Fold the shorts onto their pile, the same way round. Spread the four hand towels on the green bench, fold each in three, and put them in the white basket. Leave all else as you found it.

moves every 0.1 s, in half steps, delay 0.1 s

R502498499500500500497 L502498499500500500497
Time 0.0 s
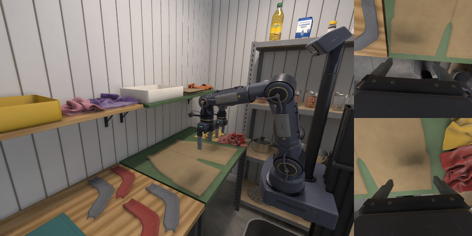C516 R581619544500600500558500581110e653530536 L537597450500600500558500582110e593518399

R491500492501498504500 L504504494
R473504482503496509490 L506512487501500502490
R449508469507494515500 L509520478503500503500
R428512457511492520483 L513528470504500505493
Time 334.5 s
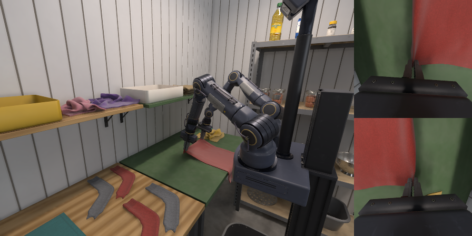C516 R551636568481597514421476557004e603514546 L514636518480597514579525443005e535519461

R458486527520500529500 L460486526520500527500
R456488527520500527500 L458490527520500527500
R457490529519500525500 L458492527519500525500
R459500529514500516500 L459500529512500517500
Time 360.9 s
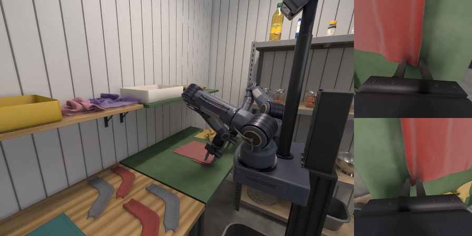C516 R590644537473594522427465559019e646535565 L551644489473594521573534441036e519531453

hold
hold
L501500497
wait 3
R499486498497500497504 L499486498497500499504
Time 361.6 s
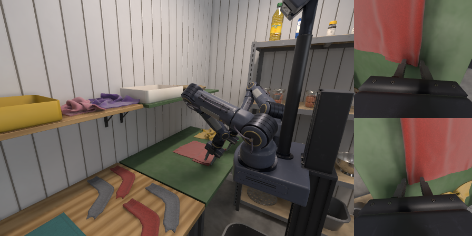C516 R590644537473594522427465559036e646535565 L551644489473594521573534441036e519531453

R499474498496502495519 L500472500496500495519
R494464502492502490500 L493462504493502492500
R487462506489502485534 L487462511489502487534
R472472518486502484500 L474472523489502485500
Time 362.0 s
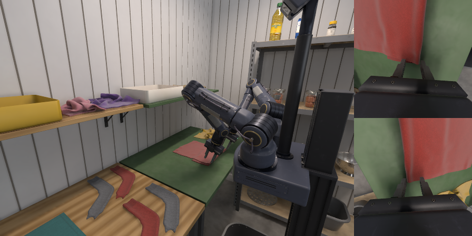C516 R590640538477595519426470560041e643527562 L550640490476595518574530440047e519526450

R460486526487502486524e455462479 L465486533488502483519
R456494532489502487500e464490493 L458496537489502485500
R454496532490502489509 L457496540492502488508
R454498532490500491500 L456498538493502492500
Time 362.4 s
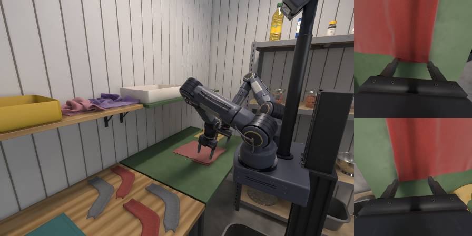C516 R582636543488599511424484563080e634517557 L544636496487599510576516437080e516525445

R454498532493500492507 L456498538493502492508e482536498
R456496532493500492500 L456498538493500492500e483538499
R456498532493502492504 L455498536493500492504e486536503
R464498525496502493500 L465500529e494526506
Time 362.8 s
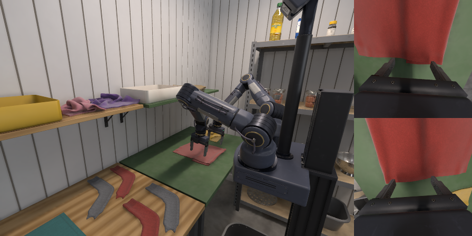C516 R571636551495600504424494565100e628523559 L533636506495600504576506436100e512533444

R474498517499500496500 L475500521497500497500e496522506
R488498508 L487498511499500498500
R496498501500500500500
hold
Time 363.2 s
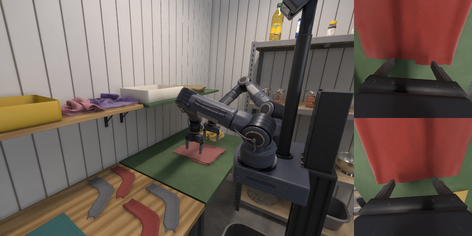C516 R566636555498600502424497565100e626525560 L528636510498600502576503435100e511536445

hold
R494508502499500498503 L494508502499500498503
R487520506497500497508 L487518506497500497508
R482534510496500495500 L480534511494500496500
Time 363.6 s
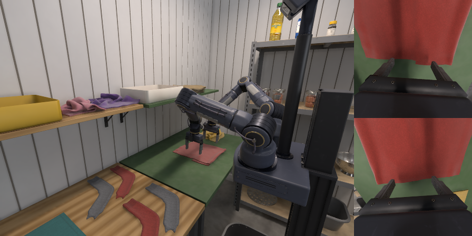C516 R566636555498600502424497565100e626526560 L528636510498600502576503435100e511536445

R482542510496500493500 L480542511494502494500
R489540506 L487542506
R496532499 L496532501499500498500
R501516497 L501516497
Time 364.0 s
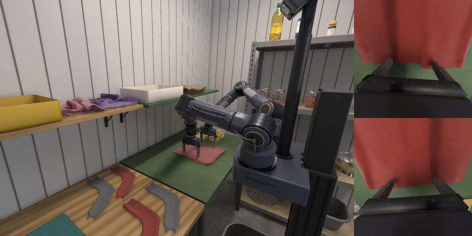C516 R562645557502600498424503565108e620535563 L524645513502600498576497435108e511545448

L501504497
hold
hold
R499500498 L502500499
R499504498 L501504497
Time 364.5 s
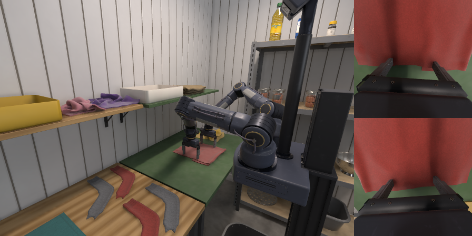C516 R563647557502600499424502565108e620535563 L524647512502600498576497435108e511546448

R501506497 L501506497
R501506497 L499506498
R501506497 L501506497
R501506497 L501508497
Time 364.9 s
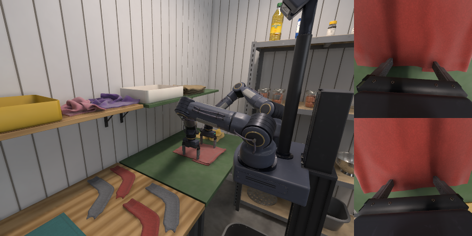C516 R562648557502600499424502565108e619536563 L524648513502600498576497435108e511547449

R501506497
hold
R501504497
L501506497
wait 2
R501504497500500500490 L501506497500500500490
hold
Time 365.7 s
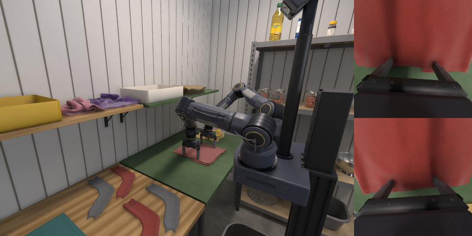C516 R562648557502600499424502565108e619537563 L524648513502600498576498435108e511547449

hold
hold
R501506497
hold
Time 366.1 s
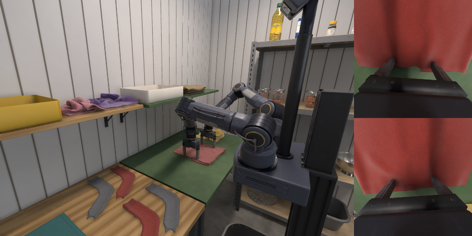C516 R562648557502600499424503565098e619537563 L524648513502600498576498435099e511547449

R501504497500500500490 L501506497500500500490
hold
R501504497500500500490 L501506497500500500490
R501504497500500500490
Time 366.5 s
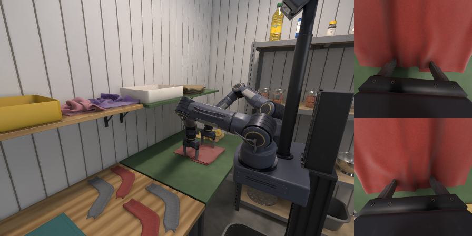C516 R562648557502600499424503565082e619537563 L524648513502600498576498435083e511547449

R502504499500500500490 L499506496500500500490
R500506500500500500490 L499506496500500500490
R500504500500500500490 L499506496500500500490
R502504499500500500490 L499506496498500501490
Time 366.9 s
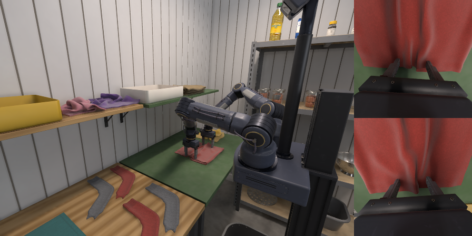C516 R562648557503600498424503565061e619537563 L524648513502600498576497435071e511547449

R502506499500502500490 L499506496497500499490
R502504499500502500490
R499504498500500500490
R499504498500500500490 L501508497500500500490
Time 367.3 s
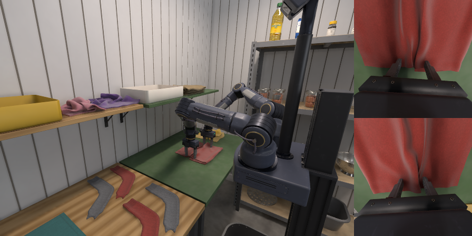C516 R563648557503600498424504565045e619537563 L524648513503600498576496435061e511548449

R502504499500500500490 L501506497499500498490
R502506499497500499490 L501506496497500499490
R502506499497500499490 L501506496497500499490
R502504499499500498490 L501506496497500499490
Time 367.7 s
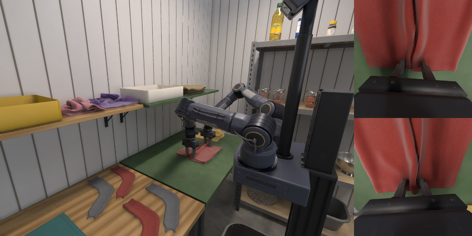C516 R562648557504600496424505565027e619537563 L524648513504600497576495435043e511548449

R502504499499500498490 L501508497497500499490
R502506499499500498490 L501506497497500499490
R502506499497502497491 L501506496497500497490
L501506496496500495490
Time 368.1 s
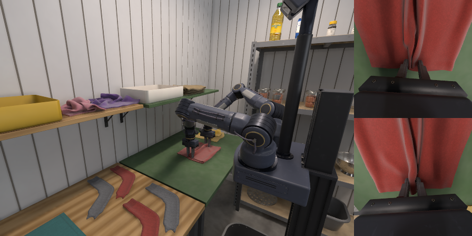C516 R562648557505600496424507565014e618538563 L524648513505600495576493435025e511549450

R504504499497500497493 L501506496497500497490
R504504499499500496493 L501508496497500497490
R503506497499500496494 L501506496497500499491
R503506497499500498494 L500506494500500500493
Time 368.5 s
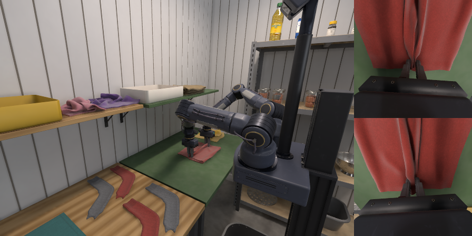C516 R562648557508599493425510565012e617539563 L524648513508599493575490435014e511550450

R504506499500500500494 L500508494500500500493
L498508494498500501494
L501506496498500501494
R504504499 L499506496498500501495
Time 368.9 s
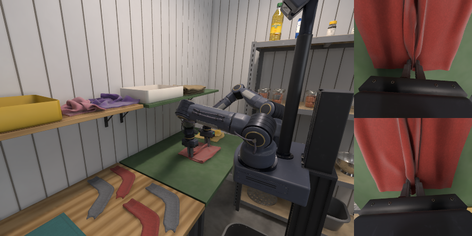C516 R562648557507600493424510565012e618539563 L525648513508599493575490435010e511550450

L499506496500500500495
L499508496501498502495
hold
hold
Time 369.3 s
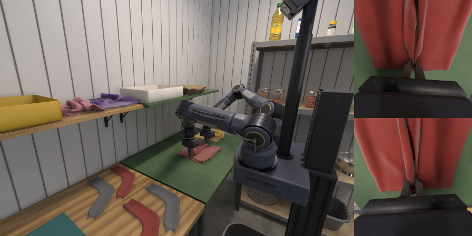C516 R562648557507600493424510565012e618539563 L525648513508599493575490435010e511550450

R502494499503500503500 L497496497503500503500
R502482499507500508500 L495484497507500508500
R500466500513500513500 L495468497511500515500
R497452503517500518500 L496454499515498520500
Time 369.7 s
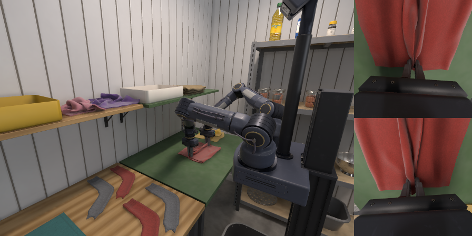C516 R562646557504600496424505565011e619537563 L524646513504600496576494435009e511548449

R495444504519500519500 L496444501518498521500
R495444504519500519500 L494446502517500520500
R490446508518500521500 L490448508517500520500e510448486
R487446511518500521500 L487448511518500521500e513452489
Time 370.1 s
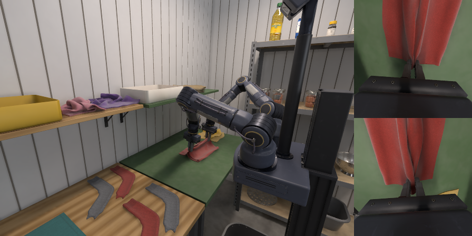C516 R561634559488599511425484564011e624522558 L523634514488599510575516436009e513532445

R484446514518500521500 L481446513518500523500e516452490
R480448515518500521500e517464482 L480446515518500523500
R482450515518500521500e515468482 L482448515518500521500
R485450511517500520500e515470482 L483450512517500520500
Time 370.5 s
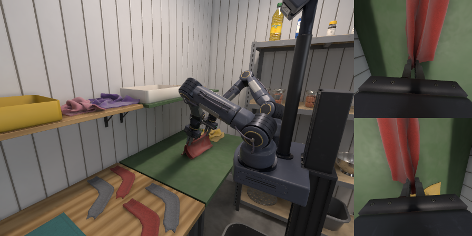C516 R557624562475595521428467562011e627515555 L519624517475594521572533439009e516524444

R487456506516500516500 L487458506514500516500
R493468504513500513500 L493470504511500513500
R496482501507500508500 L497484503507500508500
L500494500
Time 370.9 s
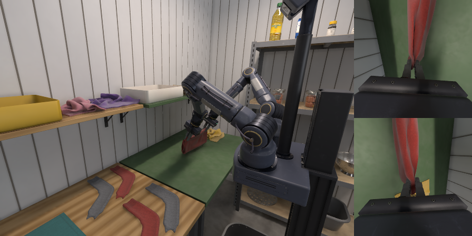C516 R555617563465589530432454558011e630509551 L517617519465589529567546442009e519517442

hold
hold
hold
L499498496
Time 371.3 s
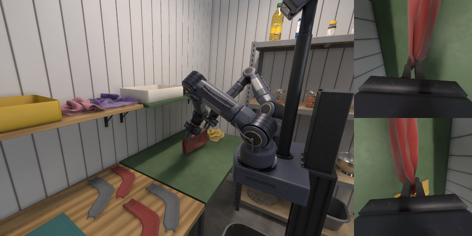C516 R555616563465589530433454558011e630509551 L517617519465589530567546442009e520517442

hold
L499500496
L499500496
hold
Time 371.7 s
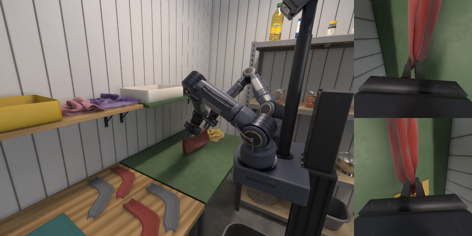C516 R555617563465589530433454558011e630509551 L517617519465589530567546442009e519517442

hold
hold
hold
hold
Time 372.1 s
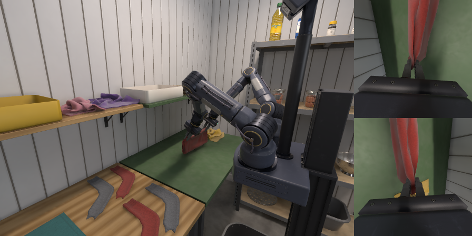C516 R555617563465589530433454558011e630509551 L516617519465589530567546442009e519517442

hold
hold
hold
hold
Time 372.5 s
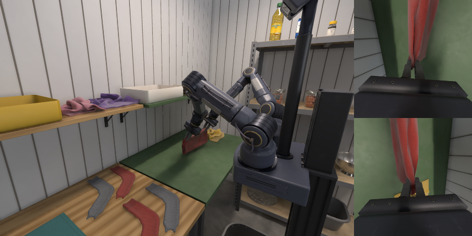C516 R555617563465589530433454558011e630509551 L516617519465589530567546442009e519517442

R508502493 L509502490503500501500
R518508483503500501500 L520506483503500503500
R528516476503500503500 L532514475
R534520470 L538518470501500504500
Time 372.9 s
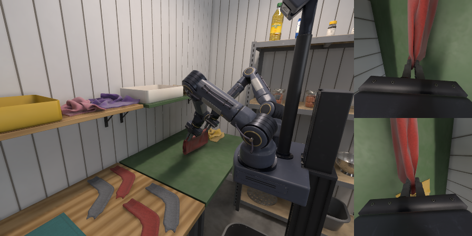C516 R557618562464588531433453557011e631509551 L519618517464588531567548443009e520516442

R539524466501500502500 L542522467
R538524464 L541522465500500500500
R540524463 L539524466
R540524463499500498500 L538526464499500498500
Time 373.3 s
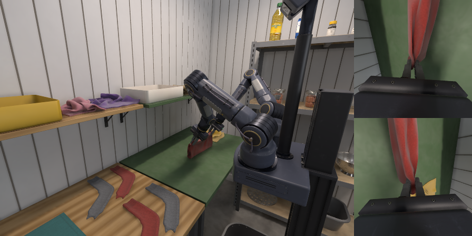C516 R566624554463588531433452557011e635513554 L528623510463588531567548443008e522516445

R539528466 L541528465
R536530469499500498500 L537530466499500498500
R535534467 L535534467
R534536470497500499500 L532536470
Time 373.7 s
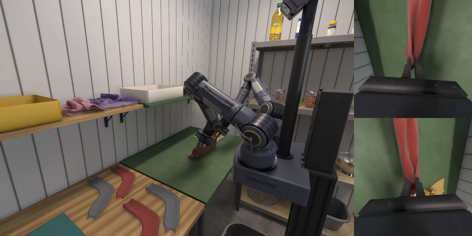C516 R574630548465588531433453557011e637519558 L536630503464588530567547443008e522519448

R534540470 L534540470497500499500
R533540472 L532540470e494540521
R530540471499500498500 L531542473499500498500
R527538474 L527540474499500498500
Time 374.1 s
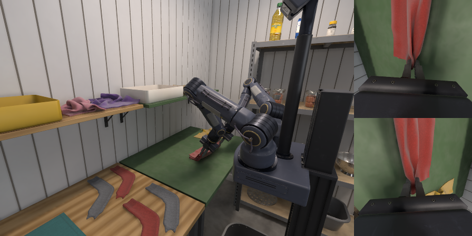C516 R580639542465589529432455558011e639530563 L543639498465589529568546442008e521527453

R522534478499500498500 L522534478
R518526485499500498500 L516526484499500498500
R510514492 L509514490
hold
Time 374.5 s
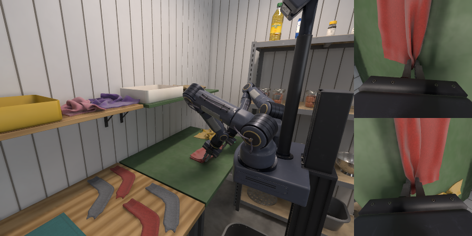C516 R584644539466590529432456558011e639537565 L546644495466590529568544442008e521531455

hold
hold
R501496497500500500504 L501498497500500500508
R503496495500500500511 L503496497500500500514
R503494495 L503494497
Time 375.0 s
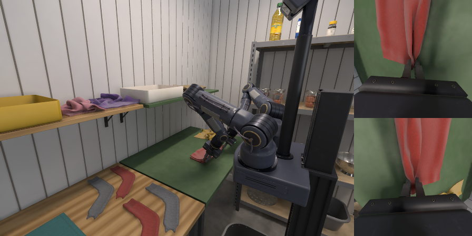C516 R584644539466590529432456558011e639538566 L546644494466590529568544442010e521532455

R504492494500500500526 L504492494500500500521
R504490494 L504490494
R506490492500500500527 L504490494500500500516
R506490492 L504492494
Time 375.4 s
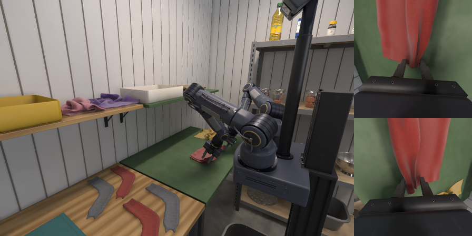C516 R585643538466590529432456558044e640536565 L547643494466590528568544442044e521531455

R504492494500500500509 L504492494500500500509
R503492497 L505494496
R503494495 L503496497
hold
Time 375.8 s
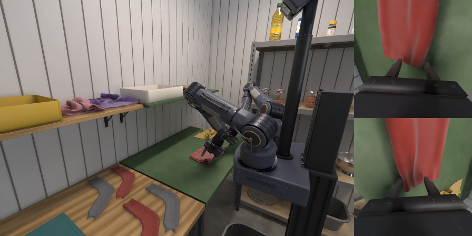C516 R586642537467590528432456558060e640535565 L548642493467590528568544442060e522530455

hold
hold
R503492497496500493500 L501490496494500496500
R505482496491498486500 L502480493490500489500
R505470496485498482500 L504470492485500482500
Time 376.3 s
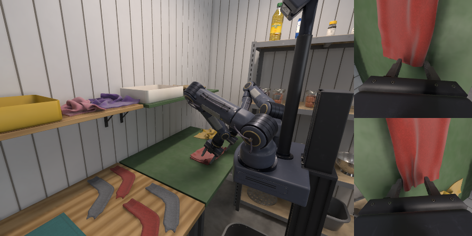C516 R586641537468591527431458559060e639533564 L548641493467591527569542441060e522529454

R506464494482500477500 L506464492482500479500
R506466494483500480500 L507466496485500480500
R502472493487500486500 L505474496488500483500
R501486496 L505486496
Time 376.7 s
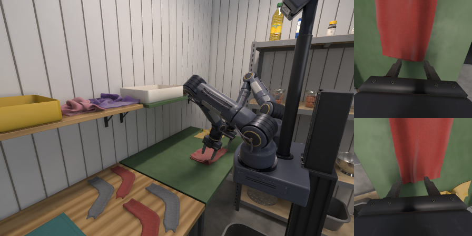C516 R587635536481597517426475562060e634515556 L549635492480597516574526437060e521520447

hold
hold
L500500500500500500500
L499500498
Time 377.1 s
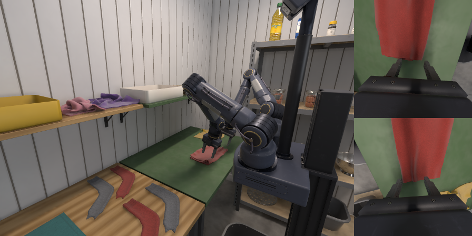C516 R587633536484598514425479563060e633511553 L549633492484598514574521437060e520519446

hold
R499500498499500498500 L499500498
R497508503496502495500 L497510505496500495500
R495522510490502491500 L493524511492500490500
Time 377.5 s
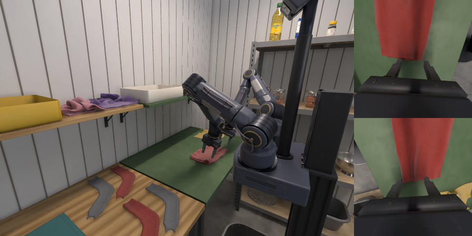C516 R587633536485598513425480563060e632511553 L549633492484598514574521437060e520519446

R496538512484502484500 L491538516486502484500
R494546513483502480500 L490546514482502479500
R496544506487502486500 L494544508487502486500
R500534500 L499536503
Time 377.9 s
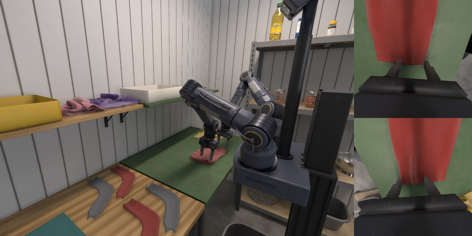C516 R586640539495600504425493565060e627516555 L547640495495600504575507435060e516528447

R503518497 L504520499500500500500
R501506497
hold
hold
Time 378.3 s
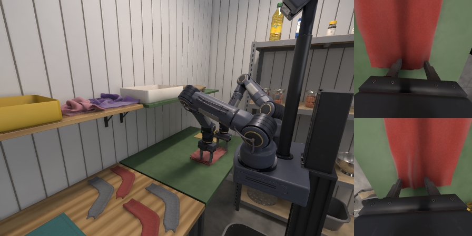C516 R585645539497600501425497566060e624521558 L547645495497600502575503434060e515533449

hold
R502500499 L501502497
R501502497 L501504497
R501504497 L499506498
R499504498 L499506498
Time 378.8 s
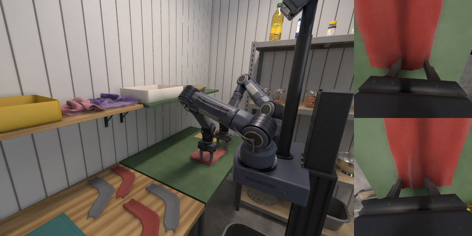C516 R585646539497600502425497566060e624521558 L547646495497600502575504434060e515533449

L501506497
R501502497 L501506497
R501502497
R501504497 L501504497
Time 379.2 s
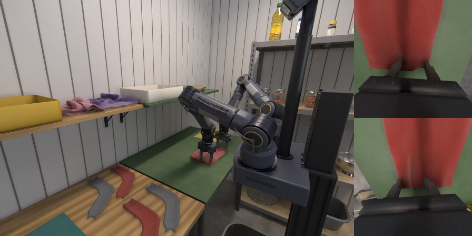C516 R585646539497600502425497566060e624522558 L547647495497600502575504434060e515534449

hold
L501504497
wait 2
R501502497500500500490 L501504497499500498490
L501504497499500498490
R502504499500500500490 L501504497500500500490
